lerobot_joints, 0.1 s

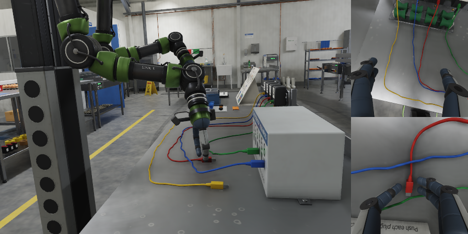R joints -9 3 77 -40 -76 -84, 496 -219 876, 7 4 -100, -24 97 2, 30, tips 0 -24 146, 12 23 146, -12 23 147. L joints 24 -15 119 46 -89 67, 458 280 1047, 50 8 -87, 12 -99 -2, 126, tips 0 75 145, 12 -74 147, -12 -74 147. Torso joints 830. Base. Camera 555 -1018 1160, -17 96 -20, 99 16 -6
{"right_j1.pos": -9.2, "right_j2.pos": 2.9, "right_j3.pos": 76.9, "right_j4.pos": -39.8, "right_j5.pos": -75.7, "right_j6.pos": -84.4, "right_grip.pos": 24, "right_thumb_x.pos": 0.0, "right_thumb_y.pos": -24.1, "right_thumb_z.pos": 145.6, "right_index_x.pos": 11.5, "right_index_y.pos": 23.1, "right_index_z.pos": 146.4, "right_middle_x.pos": -11.5, "right_middle_y.pos": 23.1, "right_middle_z.pos": 146.9, "left_j1.pos": 23.5, "left_j2.pos": -15.2, "left_j3.pos": 118.6, "left_j4.pos": 45.6, "left_j5.pos": -88.5, "left_j6.pos": 66.9, "left_grip.pos": 100, "left_thumb_x.pos": 0.0, "left_thumb_y.pos": 75.2, "left_thumb_z.pos": 145.4, "left_index_x.pos": 11.5, "left_index_y.pos": -74.1, "left_index_z.pos": 146.5, "left_middle_x.pos": -11.5, "left_middle_y.pos": -74.1, "left_middle_z.pos": 146.5, "t1.pos": 829.6, "forward.pos": 0.0, "left.pos": 0.0, "turn_left.pos": 0.0}

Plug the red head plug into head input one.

{"right_j1.pos": -9.2, "right_j2.pos": 3.9, "right_j3.pos": 74.1, "right_j4.pos": -39.9, "right_j5.pos": -74.6, "right_j6.pos": -83.7, "right_grip.pos": 19, "right_thumb_x.pos": 0.0, "right_thumb_y.pos": -20.1, "right_thumb_z.pos": 145.6, "right_index_x.pos": 11.5, "right_index_y.pos": 19.1, "right_index_z.pos": 146.4, "right_middle_x.pos": -11.5, "right_middle_y.pos": 18.1, "right_middle_z.pos": 146.9, "left_j1.pos": 23.6, "left_j2.pos": -15.2, "left_j3.pos": 118.6, "left_j4.pos": 45.6, "left_j5.pos": -88.5, "left_j6.pos": 66.9, "left_grip.pos": 100, "left_thumb_x.pos": 0.0, "left_thumb_y.pos": 75.2, "left_thumb_z.pos": 145.4, "left_index_x.pos": 11.5, "left_index_y.pos": -74.1, "left_index_z.pos": 146.5, "left_middle_x.pos": -11.5, "left_middle_y.pos": -74.1, "left_middle_z.pos": 146.5, "t1.pos": 829.6, "forward.pos": 0.0, "left.pos": 0.0, "turn_left.pos": 0.0}
